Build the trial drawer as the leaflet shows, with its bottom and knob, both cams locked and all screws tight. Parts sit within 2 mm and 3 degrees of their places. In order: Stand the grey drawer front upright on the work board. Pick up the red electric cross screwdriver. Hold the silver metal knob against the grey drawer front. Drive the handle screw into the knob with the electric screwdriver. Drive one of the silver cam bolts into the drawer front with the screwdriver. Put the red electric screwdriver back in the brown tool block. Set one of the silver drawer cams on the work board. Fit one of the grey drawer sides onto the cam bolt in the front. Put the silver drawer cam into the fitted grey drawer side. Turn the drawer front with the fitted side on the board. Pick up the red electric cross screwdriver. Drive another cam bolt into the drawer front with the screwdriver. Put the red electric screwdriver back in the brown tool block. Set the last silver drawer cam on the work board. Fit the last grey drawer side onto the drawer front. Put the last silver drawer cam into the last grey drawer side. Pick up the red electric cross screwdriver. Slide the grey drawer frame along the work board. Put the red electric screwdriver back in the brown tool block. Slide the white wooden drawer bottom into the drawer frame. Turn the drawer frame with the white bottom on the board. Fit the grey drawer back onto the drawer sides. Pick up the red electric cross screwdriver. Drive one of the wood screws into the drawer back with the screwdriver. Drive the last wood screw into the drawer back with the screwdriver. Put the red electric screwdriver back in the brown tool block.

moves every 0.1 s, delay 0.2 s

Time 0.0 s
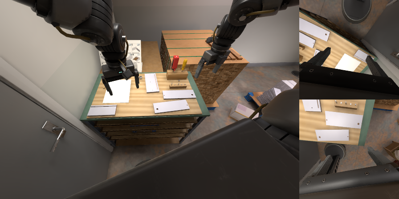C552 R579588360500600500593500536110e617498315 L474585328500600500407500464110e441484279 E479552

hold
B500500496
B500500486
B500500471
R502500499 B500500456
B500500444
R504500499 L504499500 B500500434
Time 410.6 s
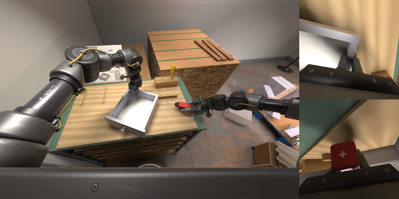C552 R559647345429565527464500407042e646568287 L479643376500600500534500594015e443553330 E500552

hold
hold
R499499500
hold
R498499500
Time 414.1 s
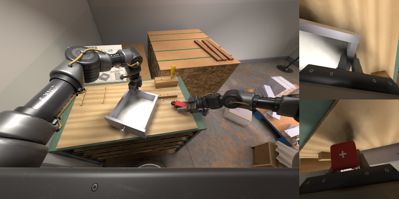C552 R553646348430566528463500407042e643569291 L479643376500600500534500594015e443553330 E500552

hold
hold
hold
hold
hold
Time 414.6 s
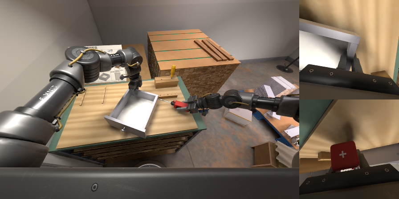C552 R553646348430566528463500407042e643569291 L479643376500600500534500594015e444553330 E500552

hold
hold
hold
hold
R492499501 L511499496
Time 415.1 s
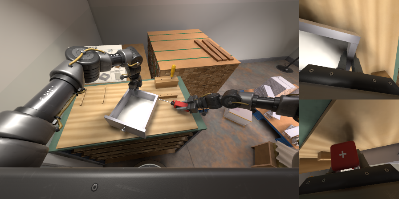C552 R553646348430566528463500407042e643569292 L479643376500600500534500594015e444553330 E500552

R492499502
hold
R491499502
hold
R490499502
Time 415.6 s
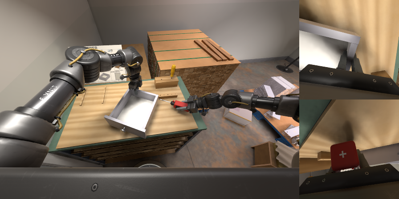C552 R553647348430566528464501407042e642569292 L479643376500600500534500594015e444553330 E500552

hold
R490499502
hold
R490499502
R489499502
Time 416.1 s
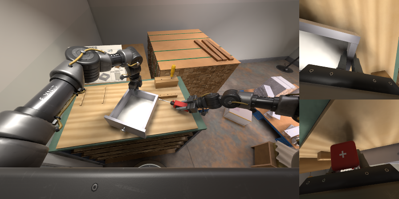C552 R552647348430566528463501407042e642570292 L479643376500600500534500594015e443553330 E500552

L512499495
R489499503
hold
R488499503 L512499496
hold
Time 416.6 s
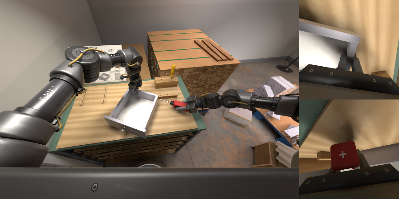C552 R552647348430565528463501407042e642570292 L479643376500600500533500594015e443553330 E500552

hold
R488499503
hold
R488499503
R487499503
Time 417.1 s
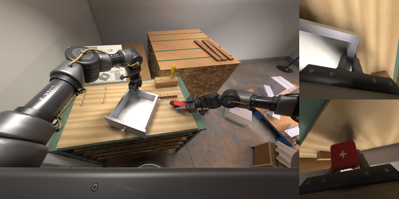C552 R551647349430565528463501407042e641570293 L479643376500600500533500594015e443553330 E500552

hold
hold
R487499503
hold
R487499503
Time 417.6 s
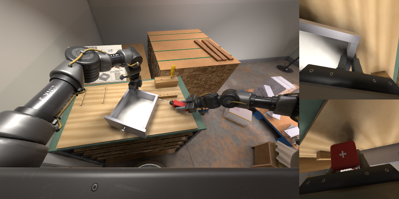C552 R551647349430565528463501407042e641570293 L478643376500600500533500594015e443553330 E500552

R487499503
R487499503
R487499503
R486499503
hold
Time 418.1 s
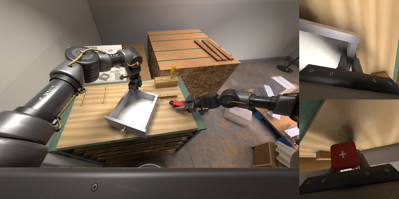C552 R550647349430565529463501407042e641570293 L478643376500600500533500594015e443553330 E500552

R486499503 L514499495
hold
hold
R486499503
hold
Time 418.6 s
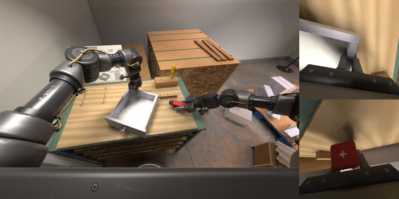C552 R550647349430565529463501407042e641570294 L478643376500600500533500594015e443553330 E500552

hold
L515499495499501497500
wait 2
R490498502498499501500 L511499497499501498500
R493498502499500500500 L508499498
R496498502 L505499499500501499500
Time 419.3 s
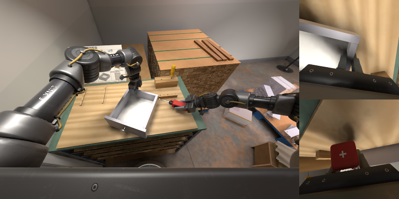C552 R550647349430566529463502407042e641570294 L478643376500600500533500594015e443553330 E500552

R499499502500500501500 L502499500
R501499501 L501499500
R504499499 L501499500500500500500
R508498497
R511498496
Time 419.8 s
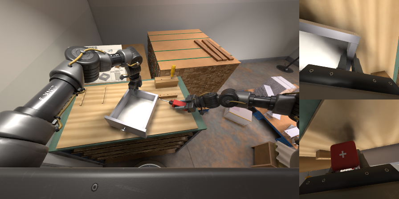C552 R550646350430566529464502407042e641570293 L478643376500600500533500594015e443553330 E500552

hold
R504499497
hold
R500499499
hold
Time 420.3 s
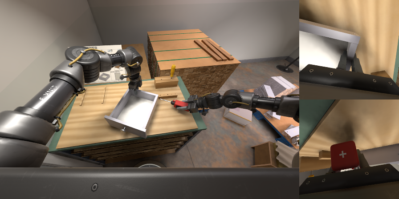C552 R553646349430565529463502407042e643569291 L478643376500600500533500594015e443553330 E500552

hold
hold
hold
L500498499
hold
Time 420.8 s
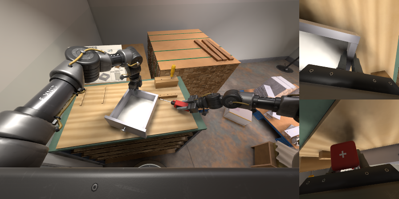C552 R553646348430565529463502407042e643569291 L479643376500600500533500594015e443553330 E500552

hold
R507490498496505501500 L500498499500500500510
R512480498492511502500 L500498499500500500506
R510473503485520504500
R501474508479526505500e500484504 L500498499500500500523
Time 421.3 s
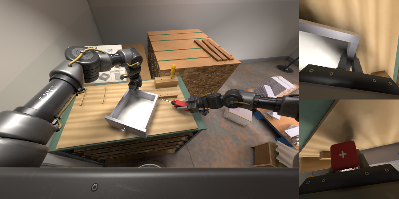C552 R556642348432566531455495411042e644568289 L479642376500600500533500594024e443553330 E500552

R495475513475531507500e495484511
R493476514475532507500 L498500500
R494477513476533508500 L499491500
R495477512477534509500 L500478500e498482500
R496479512478535510500 L501466499e498470499
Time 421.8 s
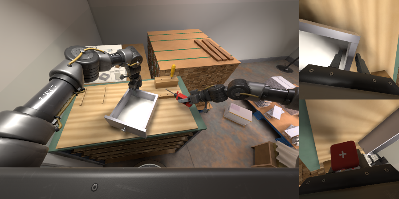C552 R555632353440572535424463446042e643561292 L479641375500600500533500594040e443552330 E500552

R496481512479535510500 L498462497500499500500e496464498
R494482512480535510500 L490463492500497500500e482464497
R494482513481536511500 L479466485500494500500e469465496
R494483513482536512500 L467474476499490500500e453473494
R494484513483536512500 L459478470499487499500e445473490
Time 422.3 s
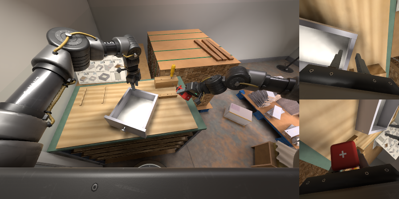C552 R552623359450576542420442511042e638556299 L475625373499600501530500595040e436537329 E500552

R494484513484536513500 L455481467500486500500e441476486
R495484512485537514500 L455482466500486500500e443479483
R495485512487538515500 L455482466499486500500e446483481
R495485512488537515500 L456482467499486500500e450479477
R495486512488537516500 L455482467499485500500e452479474
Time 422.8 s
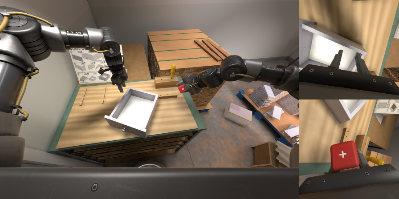C552 R550616366461578549457438565042e633552305 L456616359500600501509499600040e410526323 E500552

R495486512489537516500 L456483467500486500500e454483472
R495486512490537517500 L461485471499488500500
R495486512491537517500 L470488477499490500500
R495487512492537518500 L482493486
R496488513493537519500
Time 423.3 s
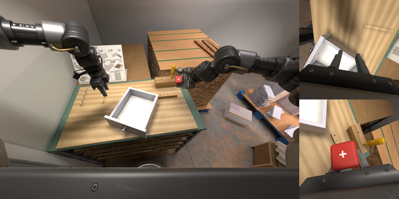C552 R548610372471578555519448583042e625549312 L437608345500600500488500599040e390519311 E500552

R496489512494537520500e482494512
R496488513495537521500e482494512
R496488513495537521500e482492510
R494487514496536521500
R489486521497535521500
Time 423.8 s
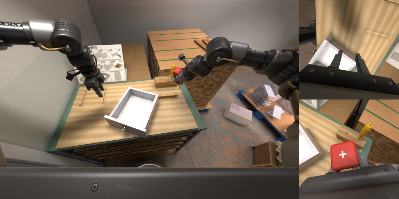C552 R546605378481577562577473557042e617546317 L435607344500600500486500599040e388519309 E500552

R484484532498532519500
R478483543498525515500
R474485550499516509500
R471485552500507504500
R471486551e451491514
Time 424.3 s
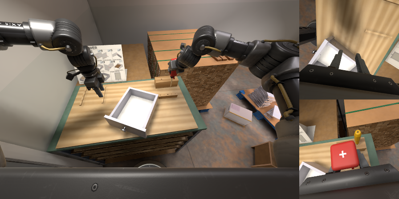C552 R538598394490576565599499516042e600544324 L435607344500600500486500599040e388518310 E500552

R474491547e453493511
R478498540501500500500e457497508
R487507524
R494511510
R500509501
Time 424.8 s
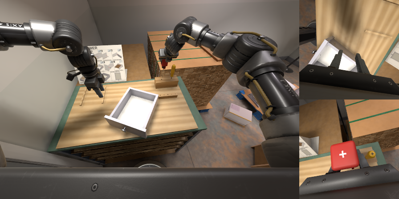C552 R527597414491576565599500514042e580543329 L435608344500600500486500599040e389519310 E500552

L501499499
hold
hold
hold
hold
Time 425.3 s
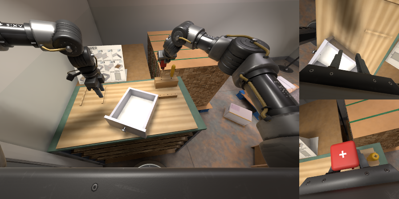C552 R526600415491575565599500514042e579545330 L435608344500600500486500599040e388519310 E500552

R501503499
R501506498
R501510497
R500512498
R500520499500499500500
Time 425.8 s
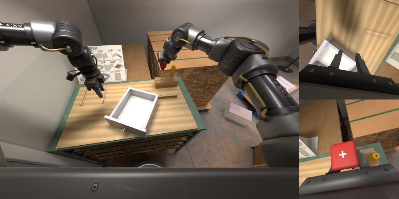C552 R527602415491575565599500514042e580546330 L435608344500600500486500599040e388519310 E500552

R500528499
R501534499
R501543499499500500500
R501548502e498524500 L501502504500500500500
R499538507498500501490e499515500 L500504508
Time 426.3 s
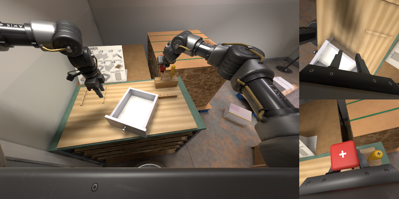C552 R527610416491574567599499515041e581553333 L435607345500600501486499599040e388519313 E500552

R499506505500500501490 L500501505
R500497496501500501490
hold
hold
hold
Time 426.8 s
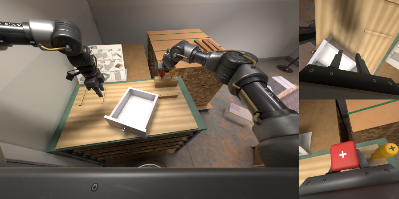C552 R527618415490575566599501515042e581556330 L435607344500600500486500599040e388519310 E500552

hold
hold
hold
hold
hold
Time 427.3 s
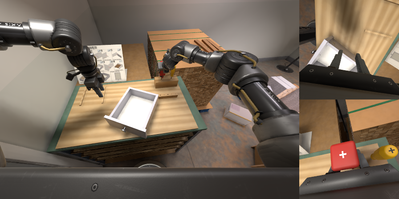C552 R527618414490575565599501515042e581556330 L435607344500600500486500599040e388519310 E500552

R500500500500500500530
hold
hold
hold
hold
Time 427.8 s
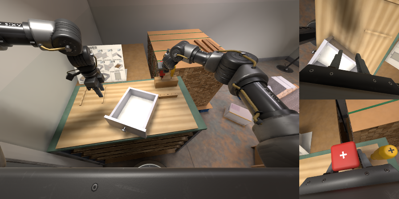C552 R527618414490575565599501515065e581556329 L435607344500600500486500599040e388519310 E500552

hold
R500500499 L500500500
R501494492
R503487483
R504480475
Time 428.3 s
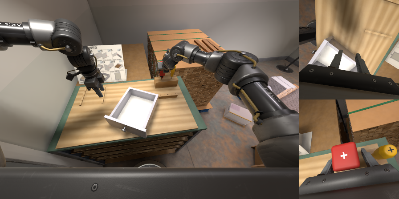C552 R527617413490575565599501515072e582555329 L435607344500600500486500599040e388519309 E500552

R505478470
R505477467499498499500
R506478465498495497500
R507485465494485493500
R508493465491475489500e522482493
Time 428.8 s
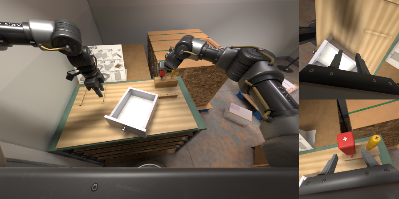C552 R529608400489575565598499517072e591550328 L435607344500600500486500599040e388519310 E500552

R508498465489468486500e521481492
R509500465489466485500
R509501465488466485500
R509500466488466485500e507478495
R510500466488466485500e500470496
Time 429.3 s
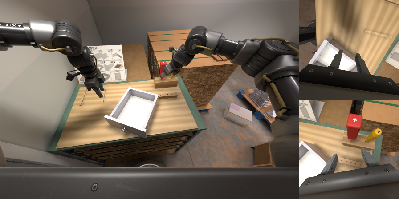C552 R532606384480587545578487561072e599543325 L435608344500600500486500599040e388519310 E500552

R511499465489465485500e497464495
R511499465488466485500e492463495
R512498465488466486500e488465496
R512498466488466485500e483466496
R512499467489467486500e480470497
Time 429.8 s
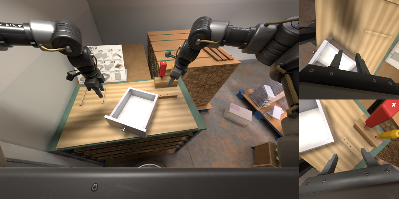C552 R538606367485597518530487595072e598528323 L435608344500600500486500599040e388519310 E500552

R511499471490471487500e479476498
R509498477492477490500e484484499
R506499486495486494500e490490499
Re496497500
R501500499
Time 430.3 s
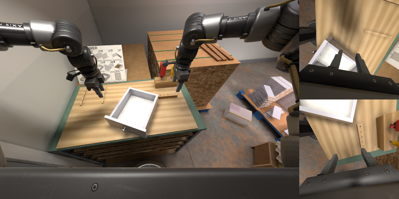C552 R543605355500600500486500599072e591518321 L435608344500600500486500599040e388519310 E500552

hold
hold
hold
hold
hold
hold
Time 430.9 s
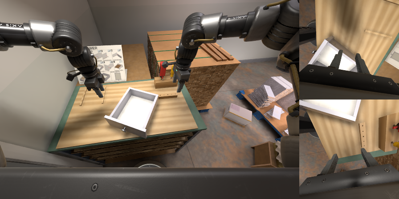C552 R542605355500600500486500599072e591518321 L435608344500600500486500599040e388519310 E500552

hold
hold
hold
hold
hold
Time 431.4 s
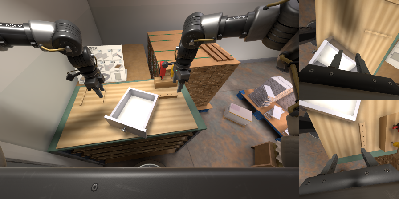C552 R542605355500600500486500599072e591518321 L435608344500600500486500599040e388519310 E500552

hold
hold
hold
hold
hold
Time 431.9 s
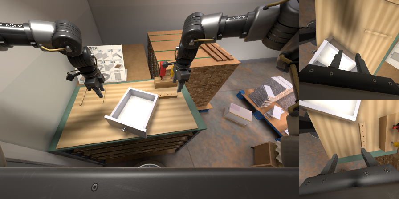C552 R542605355500600500486500599072e591518321 L435608344500600500486500599040e388519310 E500552

done
